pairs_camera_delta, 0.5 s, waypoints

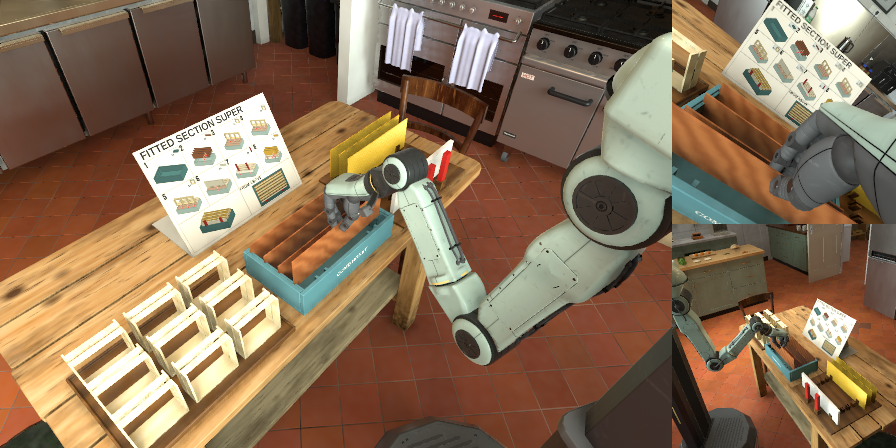R 10 -4 1044, -8 68 72, -75 -52 41, 0, tips 19 45 149, 31 63 150, 8 64 150, -13 51 69. Base. Camera 871, 2 -72 -69

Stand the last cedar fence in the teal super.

position x=-1 y=+35 z=+33 rotation rx=+0.4 ry=+0.2 rz=+0.5 grip=+1 thumb thumb_x=+1 thumb_y=+6 thumb_z=-2 index index_x=-1 index_y=-3 index_z=-1 middle middle_x=+0 middle_y=-2 middle_z=-1 ring ring_x=+0 ring_y=+0 ring_z=+0 | base forward=+0 left=+0 turn_left=+0.0
